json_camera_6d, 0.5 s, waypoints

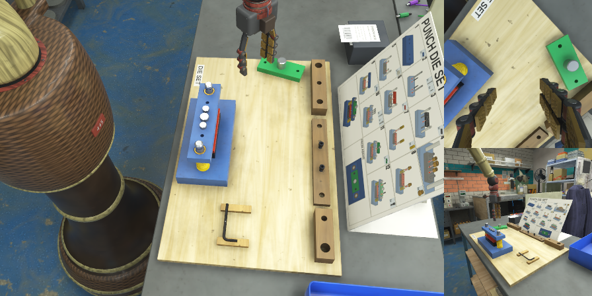R 89 -230 1046, 5 55 83, 77 -55 32, 72. Base. Camera 1774, -5 -54 -84
{"arm": {"position": [0.089, -0.230, 1.046], "rotation": [-0.631, -0.628, 0.455, 0.774, -0.548, 0.316], "gripper": 0.072}, "base": [0.000, 0.000, 0.000]}

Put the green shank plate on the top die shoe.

{"arm": {"position": [0.177, -0.282, 1.150], "rotation": [-0.918, -0.302, 0.259, 0.393, -0.785, 0.479], "gripper": 0.076}, "base": [0.000, 0.000, 0.000]}
